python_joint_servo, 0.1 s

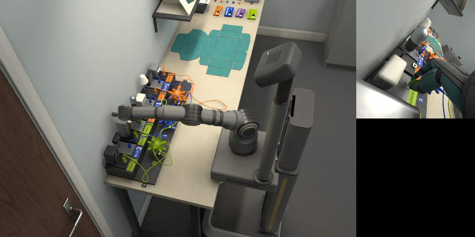R joints -29 59 -36 55 -6 82 108, 583 2 119, 4 -1 -100, -19 -98 0, 0, tips 8 30 104, 13 48 105, 6 38 52. Torso joints 573. Base. Camera -10 1020 1491, 23 -60 -77, -96 -28 -7
arm.servo_j([-0.508, 1.021, -0.636, 0.957, -0.101, 1.431, 1.892])
arm.gripper.move(0.000)
arm.move_thumb(0.008, 0.030, 0.104)
arm.move_index(0.013, 0.048, 0.105)
arm.move_middle(0.006, 0.038, 0.052)
torso.move(0.573)
base.move(0.000, 0.000, 0.000)

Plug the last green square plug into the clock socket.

arm.servo_j([-0.512, 1.035, -0.636, 0.964, -0.100, 1.409, 1.907])
arm.move_thumb(0.015, 0.054, 0.094)
arm.move_index(0.018, 0.025, 0.094)
arm.move_middle(0.006, 0.038, 0.053)
